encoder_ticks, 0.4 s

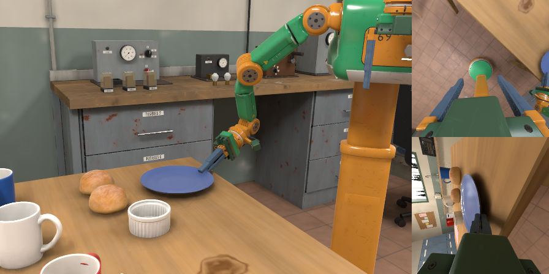R joints -4 57 -117 64 -51 -89 -78, 143 -457 18, 79 -41 -46, -38 27 -89, 3. L joints 114 6 -88 100 -66 91 -86, 278 -21 312, 0 0 -100, 0 -100 0, 80. Torso joints 838. Camera 1149 -157 417, -92 -27 -27, -29 96 2
2005,2692,719,2771,1466,1031,1165,3,3340,2119,1049,3182,1297,3079,1070,80,838

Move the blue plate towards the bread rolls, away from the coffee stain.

2007,2700,719,2789,1467,1031,1159,18,3340,2115,1049,3177,1297,3080,1070,80,838
